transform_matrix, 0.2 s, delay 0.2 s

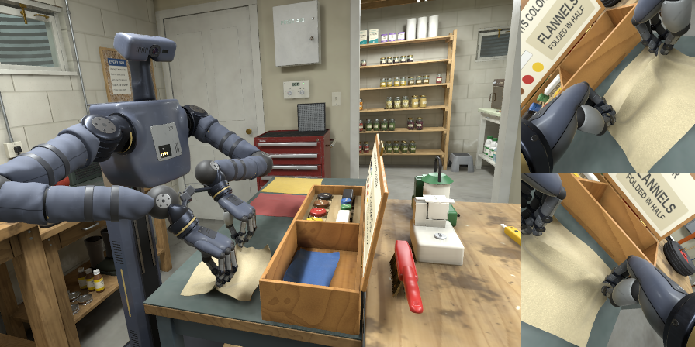R 471 -288 20, 2 1 -100, 94 34 2, 0, tips 16 44 122, 19 56 126, 4 51 124, -13 47 122, -28 49 109. L 433 -116 21, 2 0 -100, -99 13 -2, 0, tips 16 -38 123, 21 -50 126, 3 -45 124, -13 -47 121, -28 -50 110. Base. Camera 854 -855 432, -41 88 -25, 91 41 -7
right matrix: -0.340 0.940 0.023 0.471 0.940 0.340 0.006 -0.288 -0.002 0.023 -1.000 0.020; gripper: 0.000; thumb: 0.016 0.044 0.122; index: 0.019 0.056 0.126; middle: 0.004 0.051 0.124; ring: -0.013 0.047 0.122; little: -0.028 0.049 0.109
left matrix: -0.133 -0.991 0.024 0.433 -0.991 0.133 0.000 -0.116 -0.003 -0.024 -1.000 0.021; gripper: 0.000; thumb: 0.016 -0.038 0.123; index: 0.021 -0.050 0.126; middle: 0.003 -0.045 0.124; ring: -0.013 -0.047 0.121; little: -0.028 -0.050 0.110
base: 0.000 0.000 0.000

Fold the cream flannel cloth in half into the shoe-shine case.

right matrix: -0.340 0.940 0.022 0.471 0.940 0.340 0.006 -0.288 -0.001 0.022 -1.000 0.038; thumb: 0.019 0.071 0.107; index: 0.020 0.034 0.116; middle: 0.005 0.044 0.120
left matrix: -0.133 -0.991 0.024 0.433 -0.991 0.133 0.000 -0.116 -0.003 -0.024 -1.000 0.039; thumb: 0.020 -0.069 0.108; index: 0.019 -0.028 0.115; middle: 0.005 -0.037 0.120
